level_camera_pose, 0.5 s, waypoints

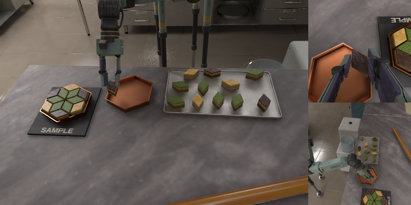R -199 586 680, -7 81 -58, -99 0 11, 33. Camera 1541, -5 72 69, 100 7 0
R450647420493581442401500511033

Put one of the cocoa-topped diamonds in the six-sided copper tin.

R449647420492581442401500513030
